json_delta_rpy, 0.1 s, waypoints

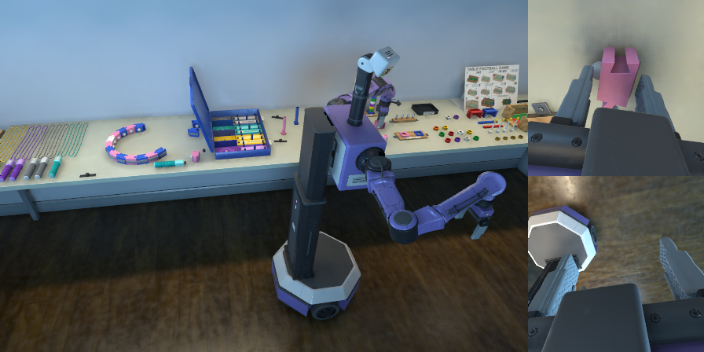R 350 -482 250, 0 0 -100, 0 -100 0, 94. L 526 601 44, 0 0 -100, 29 96 0, 50. Base. Camera -585 -1266 1234, 15 76 -63, 99 -17 3

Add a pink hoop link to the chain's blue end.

{"right": {"position": {"x": 0.2, "y": -0.2, "z": 0.2}, "rotation": {"roll": 0.0, "pitch": -0.1, "yaw": 0.0}}, "left": {"position": {"x": 0.2, "y": 0.3, "z": 0.1}, "rotation": {"roll": 0.0, "pitch": 0.2, "yaw": -0.4}, "grip": 0.00}, "base": {"forward": -0.1, "left": 0.0, "turn_left": 0.0}}
